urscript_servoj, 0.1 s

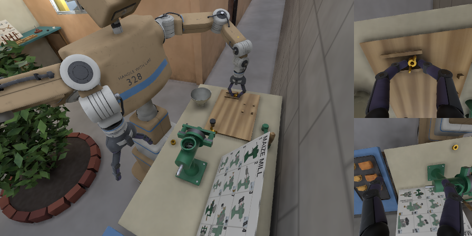R joints 134 48 -114 121 -84 28 69, 329 -319 299, 0 0 -100, 0 100 0, 126, tips 0 -74 146, 0 74 147. L joints 85 52 -115 81 -60 0 -54, 391 429 28, 0 0 -100, 100 9 0, 21, tips 0 19 146, 0 -19 147. Torso joints 512. Base. Camera 656 -426 754, -49 50 -72, 81 58 -14
servoj([2.3355, 0.8292, -1.9901, 2.1105, -1.4574, 0.4937, 1.2041]) # right
rq_move(0) # right
set_thumb([0.000, -0.074, 0.146]) # right
set_index([0.000, 0.074, 0.147]) # right
servoj([1.4855, 0.9009, -2.0030, 1.4219, -1.0450, 0.0079, -0.9408]) # left
rq_move(212) # left
set_thumb([0.000, 0.019, 0.146]) # left
set_index([0.000, -0.019, 0.147]) # left
set_torso([0.512])
set_base([0.000, 0.000, 0.0000])

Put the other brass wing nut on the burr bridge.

servoj([1.4822, 0.9014, -2.0043, 1.4216, -1.0439, 0.0084, -0.9409]) # left
rq_move(233) # left
set_thumb([0.000, 0.013, 0.146]) # left
set_index([0.000, -0.014, 0.147]) # left
